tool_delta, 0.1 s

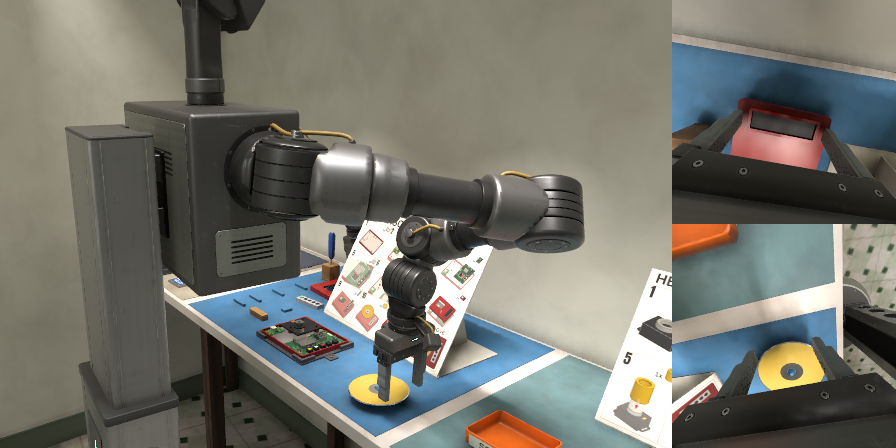R 124 568 999, -3 100 4, -79 0 -62, 76. L 88 587 1661, 14 98 10, 56 1 -83, 110. Base. Camera 622, 0 25 97, 100 -1 0

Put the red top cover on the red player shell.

R500500500 L500500504500500500500 B500500500
